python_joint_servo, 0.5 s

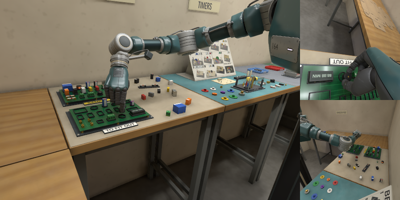R joints 63 30 -70 77 98 -71 -61, 552 -13 900, -1 -1 -100, -15 99 -1, 9, tips 16 28 124, 16 60 125, 7 45 63, -10 43 56, -22 42 51. Torso joints 732. Base. Camera 398 572 1178, 9 -92 -38, -99 -12 5
arm.servo_j([1.106, 0.519, -1.221, 1.349, 1.706, -1.238, -1.058])
arm.gripper.move(0.009)
arm.move_thumb(0.016, 0.028, 0.124)
arm.move_index(0.016, 0.060, 0.125)
arm.move_middle(0.007, 0.045, 0.063)
arm.move_ring(-0.010, 0.043, 0.056)
arm.move_little(-0.022, 0.042, 0.051)
torso.move(0.732)
base.move(0.000, 0.000, 0.000)

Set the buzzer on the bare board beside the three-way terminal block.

arm.servo_j([1.096, 0.503, -1.225, 1.342, 1.693, -1.224, -1.058])
arm.gripper.move(0.000)
arm.move_thumb(0.016, 0.043, 0.120)
arm.move_index(0.017, 0.047, 0.121)
arm.move_middle(0.006, 0.045, 0.063)
arm.move_ring(-0.010, 0.044, 0.056)
base.move(0.000, 0.000, -0.001)
